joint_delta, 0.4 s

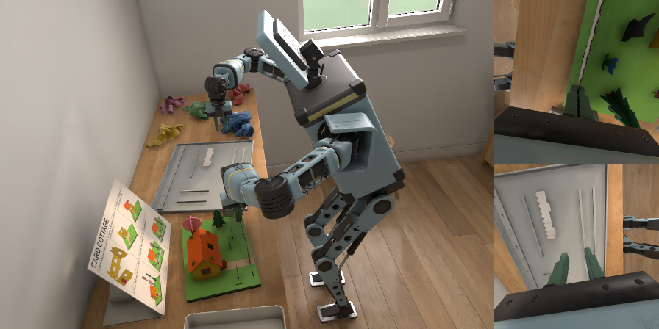R joints 132 46 -100 108 -79 89 -29, 479 -217 211, 0 0 -100, -100 0 0, 30. L joints 118 48 -111 117 -97 72 -11, 433 213 48, 0 -1 -100, 99 16 0, 1. Torso joints 420. Base. Camera 351 1296 1036, 2 -82 -57, -99 4 -10

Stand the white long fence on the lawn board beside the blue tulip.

L495500498499494496500499 B500500500
